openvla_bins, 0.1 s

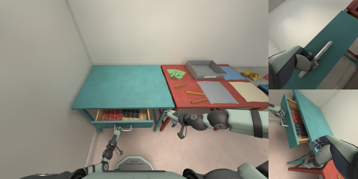R 219 202 574, 0 66 75, -53 -64 56, 60, tips 13 3 105, 18 75 105, 3 76 106, -10 76 103. L -109 343 773, 26 -11 96, -20 97 16, 0, tips 14 -34 103, 18 -40 105, 4 -36 100, -10 -38 103. Base. Head 0 48. Camera 1502, 0 -67 -74

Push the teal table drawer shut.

128 128 128 128 128 128 190 128 128 128 128 128 128 128 128 128 128 128 128 128 122 134 128 129 129 0 128 128 128 128 128 128 128 128 128 128 128 128 128 128 128 128 128
